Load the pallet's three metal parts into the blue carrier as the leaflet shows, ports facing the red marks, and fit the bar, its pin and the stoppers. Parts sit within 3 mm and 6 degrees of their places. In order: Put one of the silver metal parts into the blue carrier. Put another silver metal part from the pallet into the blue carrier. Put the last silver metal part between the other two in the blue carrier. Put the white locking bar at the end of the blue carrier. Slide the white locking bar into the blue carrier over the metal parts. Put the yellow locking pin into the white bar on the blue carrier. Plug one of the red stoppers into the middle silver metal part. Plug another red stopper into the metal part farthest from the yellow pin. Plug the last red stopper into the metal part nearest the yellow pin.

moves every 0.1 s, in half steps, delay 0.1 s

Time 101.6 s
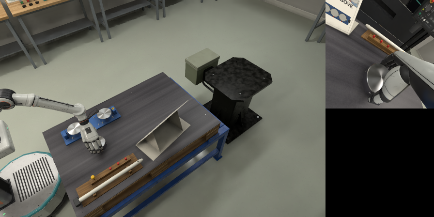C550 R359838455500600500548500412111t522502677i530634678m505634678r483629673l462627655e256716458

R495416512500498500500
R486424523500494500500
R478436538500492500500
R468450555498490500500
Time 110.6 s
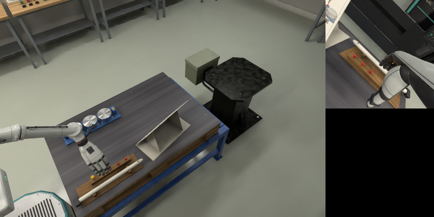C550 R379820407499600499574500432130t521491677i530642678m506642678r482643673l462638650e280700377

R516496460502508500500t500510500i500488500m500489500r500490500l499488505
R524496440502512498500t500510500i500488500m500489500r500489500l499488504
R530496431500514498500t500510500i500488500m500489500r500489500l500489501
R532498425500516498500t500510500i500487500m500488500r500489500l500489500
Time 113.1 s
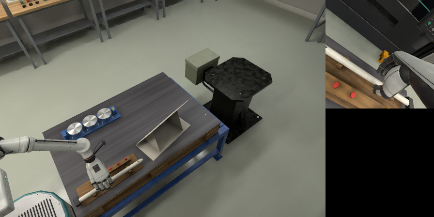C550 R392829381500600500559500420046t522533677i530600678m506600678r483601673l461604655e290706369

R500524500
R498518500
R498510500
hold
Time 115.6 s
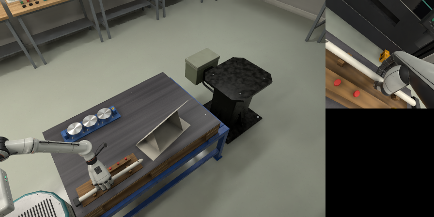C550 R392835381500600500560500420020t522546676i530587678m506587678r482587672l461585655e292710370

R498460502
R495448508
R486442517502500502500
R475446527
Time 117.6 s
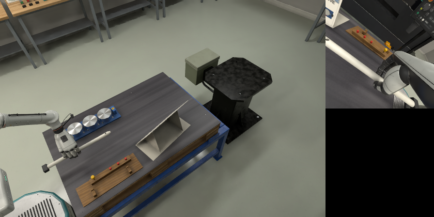C550 R328822433496600506560507420020t522546676i530587678m505587678r482586672l461584655e259691386

R400496532502500504500t500526491m501490496
R397496525
R395496519500500504500
R394496517
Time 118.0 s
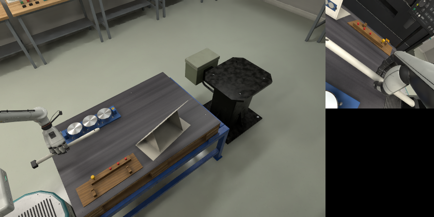C550 R306822440495600506559508420020t522546676i530587678m506587678r482586672l461584655e249688388

R392496511498500502500
R391494506
R392494498498500502500
R394494493498500502500
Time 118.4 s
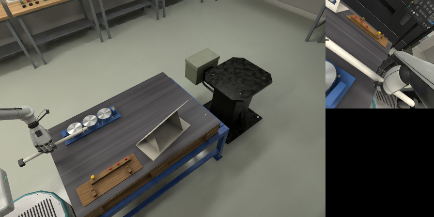C550 R279821443495600505560507420020t522546676i530587678m506587678r482586672l461584655e237685389

R393492489498498502500
R393492483496498502500
R392492478496500500500
R396492473496500498500
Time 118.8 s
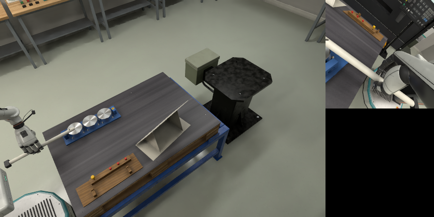C550 R259821441496600503560505420020t522546676i530587678m506587678r482586672l461584655e229684387

R403496467
R415502467498500500500
R429512470496500500500
R448526476
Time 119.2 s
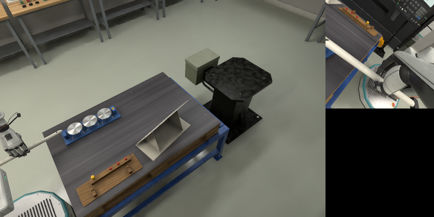C550 R238820434500600502560502420020t522546676i530587678m506587678r482586672l461584655e221682384

R468538482498500502500
R485544490
R494544495
R500540498
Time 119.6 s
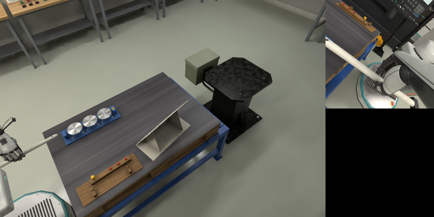C550 R229829431501600500561500420020t522546676i530587678m506587678r482586672l461584655e216685389

R500530498
R500520498
R500510498
hold
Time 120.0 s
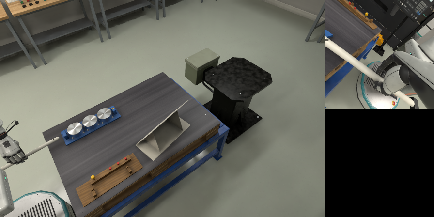C550 R229836430500600500560500420020t522546676i530587678m506587678r482586672l461584655e215689394

hold
hold
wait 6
R502498498
hold
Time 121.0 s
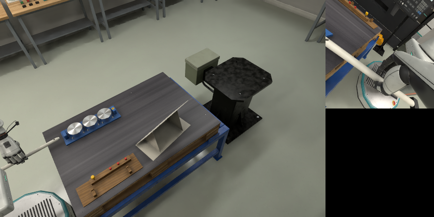C550 R229837430500600500560500420020t522546676i530587678m506587678r482586672l461584655e215689394

R502498496
hold
hold
R504496504t499526491m500489495
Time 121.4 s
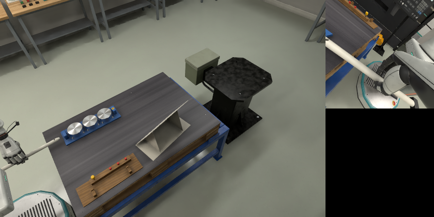C550 R230837430500600500560500420020t522546676i530587678m506587678r482586672l461584655e215689394

R505496509
R507496511
R509498511498502502500
R513498513
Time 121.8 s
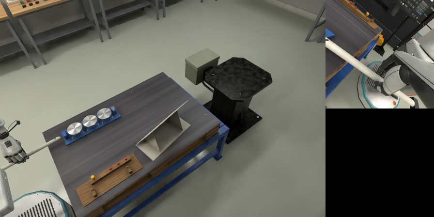C550 R231837432500600500560500420020t522546676i530587678m505587678r482586672l461584655e216690395

R516498516
R518498516500500502500
R520496516
R522496516
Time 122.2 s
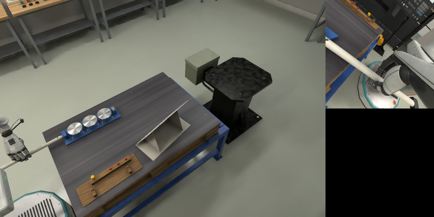C550 R234837436498600499560500420020t522546676i530587678m505587678r482586672l461584655e218691397

R522496516
R526498517
R528496519
R532496522
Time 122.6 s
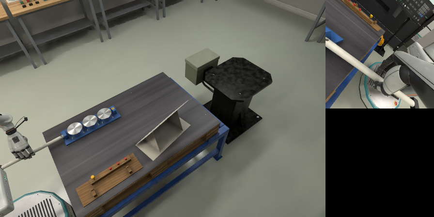C550 R239838440498600498560500420020t522546676i530587678m505586678r482586672l461584655e220693399

R536496524
R538496524
R541496527
R543496529
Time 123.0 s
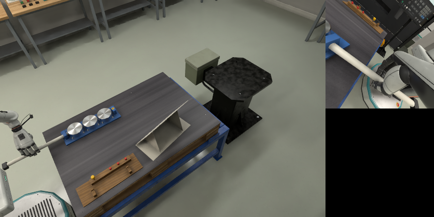C550 R247837446498600498560500420020t522546676i530587678m505586678r482586672l461584655e224695402

R543496529
R543496529
R543496529
R543496529
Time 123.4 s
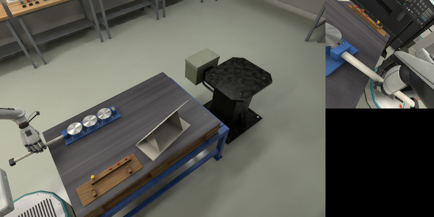C550 R257837452498600498560500420020t522546676i530587678m505586678r482586672l461584655e229698405

R541494529
R543496529
R543496529
R543496529
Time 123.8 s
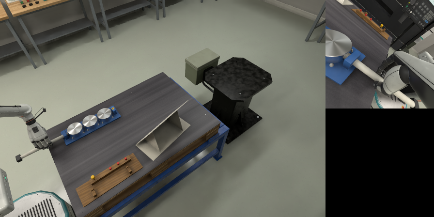C550 R267837459498600498559500420020t522546676i530587678m505586678r482586672l461584655e233702408

R541494529502500500500
R538496524
R534496524
R526496519
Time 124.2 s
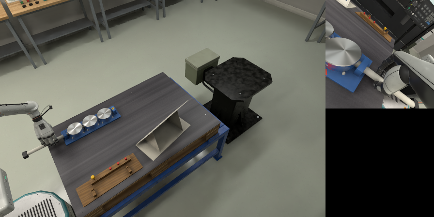C550 R275837465498600498559500419020t522546676i530587678m505587678r482586672l461584655e238707411

R521494514
R509496507t499525492i498485495m501488495r500499500
hold
hold
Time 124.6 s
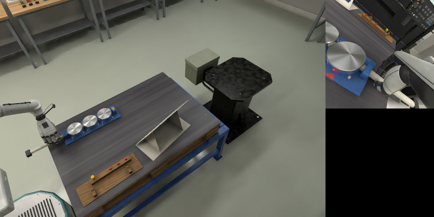C550 R279837468498600498559500419020t522546676i529587678m505587678r482586672l461584655e240710412

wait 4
Rt499513497i500492498m501494498
R498494500t500499500i500499500m500499500r500499500
Ri500501500m500501500r500501500l500501500
Rt500499500i500501500m500501500r500502500l500502500
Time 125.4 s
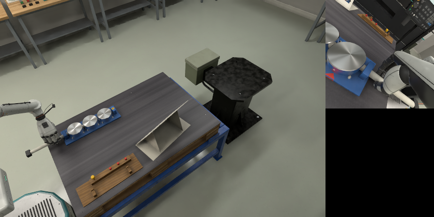C550 R279837468498600499559500420022t521545677i529589678m506588679r482586672l461584655e240709412

Rt500499499i500502499m500502499r500503500l500503500
Rt500497499i500502499m500502499r500503500l500504500
Rt500492500i500508500m500508499r500509500l501510500
Rt500490501i501512500m500510499r500511500l501511500
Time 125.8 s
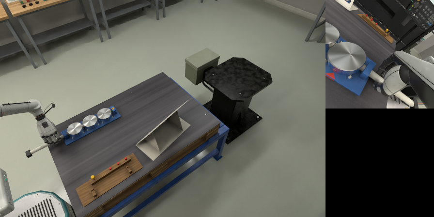C550 R279836468498600499560500420031t521541676i529593678m506592678r482591672l461590655e240709412

Rt500492501i501508500r500509500l500511500
R500496498i501502500l499509500
R500488498
R500476498r500501500
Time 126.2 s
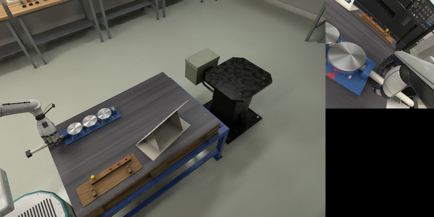C550 R279836468498600499560500420046t521533677i530601678m506601678r482600672l461603655e240709412

R498464498
R498458498
R498460498
R500470496
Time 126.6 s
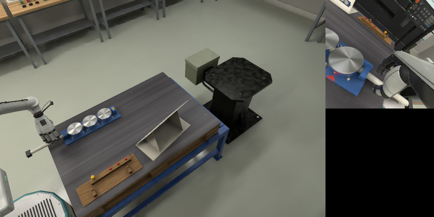C550 R279829468498600499560500420046t521533677i530600678m506601678r482601672l461603655e239706409

R500482498
hold
hold
hold
Rt500498500i499502501m500499500
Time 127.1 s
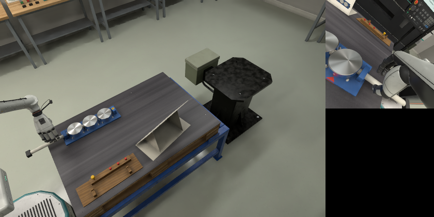C550 R279826468498600499560500420046t521533677i530600678m506601678r482601672l461603655e239704408

Rt500489502i498514503m500488495r501492497l500499499
Rt500474502i495528502m502466467r501474481l504480493
Rt500460500i493540498m503466446r503458453l508459473
Rt501467498m504480446r503466435l509457448
Rt500477496i496519496m502494464r502486446l506475443
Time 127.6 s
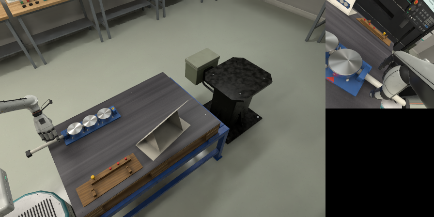C550 R279826468498600499559500420070t521507679i525630681m507567644r483571650l465579646e239704408

Ri499507498m500499483r501499471l501494460
Rt500496499m500499492
Rr500500497
R491498491t500506502i499495502l500500498
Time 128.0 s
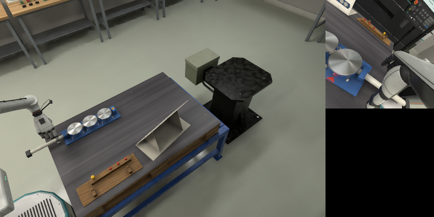C550 R279826468498600499559500420100t521484675i522648676m509562607r486557595l470555586e239704408

R474498481t500512502i499489502
R457498469500500498500t500512501i500489502
R446498460t500511500i500491500
R435500451500502498500t500508499i500497498
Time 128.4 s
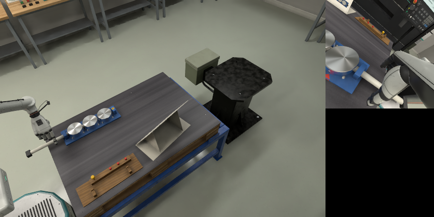C550 R274826465499600499560500420081t522496677i521634680m509562606r486557594l469555585e236701406

R425500446t500510500
R420500441502502500500t500511500i500495499
R418500441t500511500i500490500
R418500441500502500500t500510500i500489500
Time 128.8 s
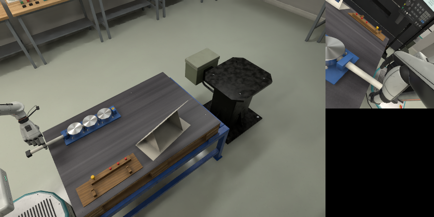C550 R258827454500600500559500419067t522508677i521630678m509562606r486557594l469555585e229693400

R422502443t500509500i500490500
R431504448498500500500t500508500i500490500
R444506458t500501500i500498500m500500499l501500499
R459508469500502502500t500510499i501489499m500500496r500501497l501501497
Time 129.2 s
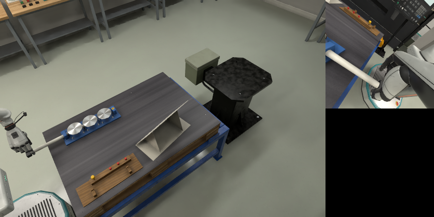C550 R242827441502600501558500419048t522520677i521616678m509562606r486557594l469555585e221688394

R472510479500502502500t500501500i500496500m500500499r500501500l501500500
R485508488t500506499i500492499r500500499l500500499
R494502495t500498500i500502500m500500502r500500502l500500501
hold
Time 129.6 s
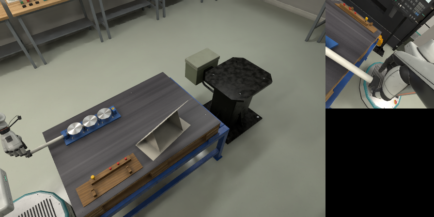C550 R235830437502600501558500418039t522524677i521608678m509562604r486557593l470555584e218687392

Rr500500501
hold
hold
hold
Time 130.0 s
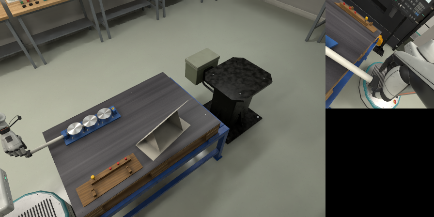C550 R235829437501600501558500418041t522523676i522610678m509562605r486557594l470556584e219688392

hold
R498510500
R496520500498500500500
R496528500
R496532500
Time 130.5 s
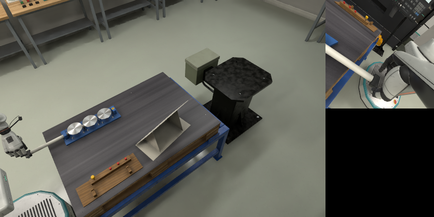C550 R234833437501600500558499418041t522523676i522610678m509562605r486557594l470556584e218689394

R498530500500500500500
R500522498
R500510498
hold
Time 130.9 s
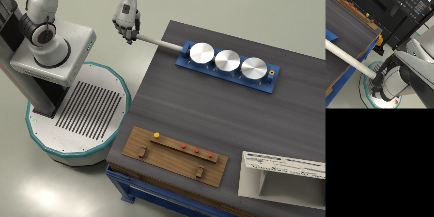C564 R426889541500600498464498407041t522523676i522610678m509562605r486557594l470556584e385744534

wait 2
Rt500504500i500498500
Rt500506500i500496500
Ri500496500
Rt500505500i500496500
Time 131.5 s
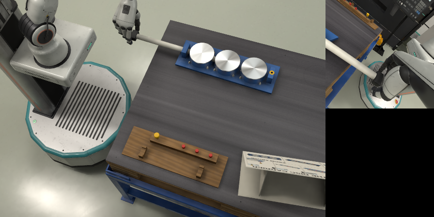C564 R426889541500600499464499407037t522527676i522608678m509562605r486557594l470556584e385744534

Rt500504500i500496500
Rt500504500i500496500
Rt500504500i500496500
Rt500504500i499496500
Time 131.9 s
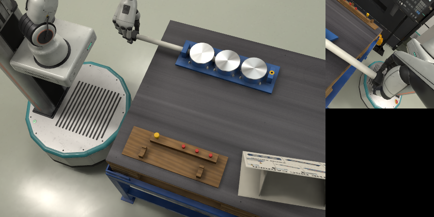C564 R426889541500600499464499407030t521532677i522604678m509562605r486557594l470556584e385744534

Rt500498500i499496500
Rt500501500i499500500
Rt501510498i501491498m500500498r500500498l501500499
Rt501521495i502483496m500500495r500500496l501500496
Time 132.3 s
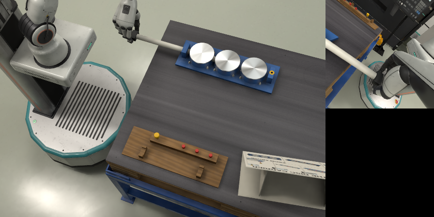C564 R426889541500600499464499407029t521531677i521601678m509562605r486557594l470556584e385744534

Rt502525494i503476494r500500496
Rm500500495r500500496l501501496
Rt502524494i503476494m500500496r500500496l501501496
Rm500500496r500500496
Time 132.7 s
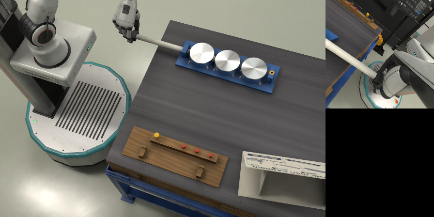C564 R426889541500600499464499407025t522535676i522600678m509562600r486557589l470556580e385744534

Rm500500496r500501496l500501497
R500498497m500500496r500501496l500501497
R504498495m500500496r500501496l500501497
R511498493m500500496r499501496l500501497
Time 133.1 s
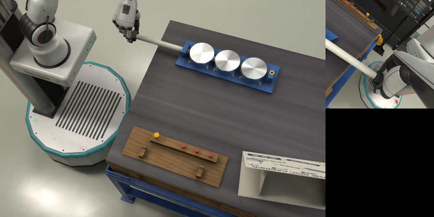C564 R426889541500600499464499407025t521535676i522600678m509562594r486558584l470558576e385744534

R516496490
R520496488m500501497r499502498l500501498
R524496486501498498500
R528496485
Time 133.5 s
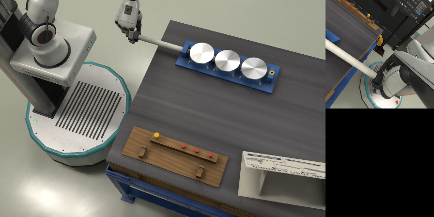C564 R429889540500600499464499407025t521535676i521600678m509562590r486559580l469559573e386744533

R533496483503500497500m500501500r500502499
R537496481
R541496479503500497500
R548496477504500498500
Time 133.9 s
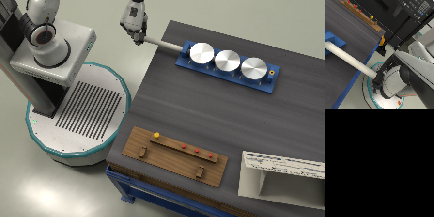C564 R436889536501600500464501407026t521534676i521599678m509564589r486561579l469559572e389745530

R552496475504500498500
R555496475503500497500
R555498475504500495500
R557496475505500497500
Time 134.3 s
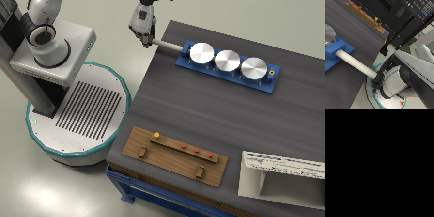C564 R448888532502600503464504407026t521534676i521599678m509564589r486561579l469559572e394747527

R557496475505498497500
R555496475504500495500
R555496475504500495500
R555494475
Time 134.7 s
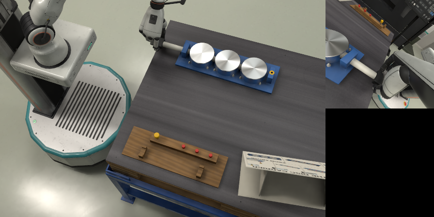C564 R460888527503600507464508407026t521534676i521599678m509564589r486561579l469559572e399749523

R552494478503500497500
R548494480503500497500
R544492482
R538492485
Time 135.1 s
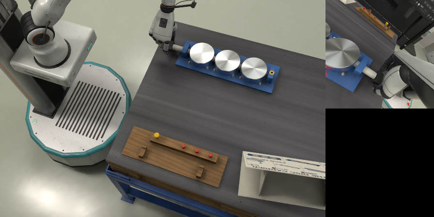C564 R472888522504600509464510407026t521534676i521600678m509564589r486561579l469559572e404753520

R531492487496500499500
R526492491493500499500
R521492494493500499500
R519490495492498501500
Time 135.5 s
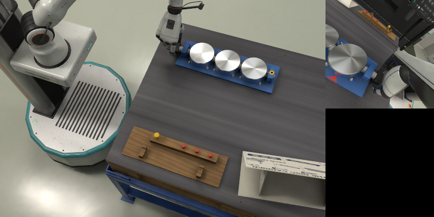C564 R479888519503600507464507407026t521535676i521600678m509564589r486561579l469559572e408758520

R517490496493498502500
R515492497494500501500
R514492496496500499500
R511490499496500499500
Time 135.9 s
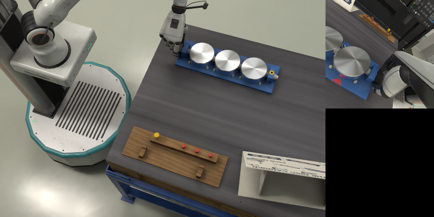C564 R483888518502600501464502407026t521535676i521600678m509564589r486561579l469559572e411763521

hold
R506490499
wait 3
Rt505523494
hold
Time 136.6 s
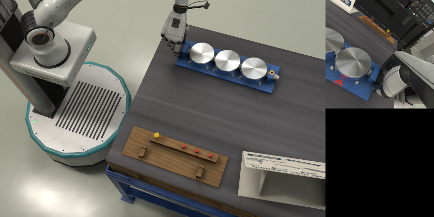C564 R484888518501600500463500407025t520535676i521600678m509564589r486561579l469559572e411764521

hold
R506492499500498500500t503512498i502487498
R506490499t499500500i500499500
Rt500499500i500501500
Rt500498500i500501500
Rt500497500i500501500
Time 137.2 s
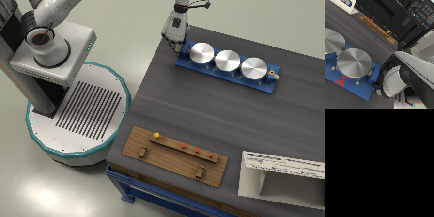C564 R485887518501600500464500407028t519535676i520603678m509564589r486561579l469559572e411764521

Rt500497500i500501500
Rt501493500i501505499m500499506r500498505l501498505
Rt502494500m500499508l500498505
Ri501503500m500500508r500497510l501497508
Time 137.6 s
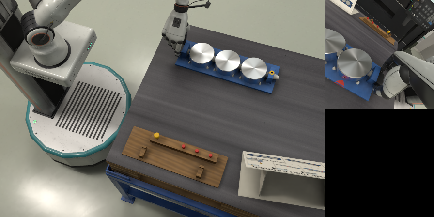C564 R485887518501600500464500407033t519531676i520606678m509564590r486560580l469559573e411764521

Ri500499500m500500508
R496488499m500499507r500500505l500500504
R496478499m500499506r500500503l500500502
R496462499r500500503l500500502
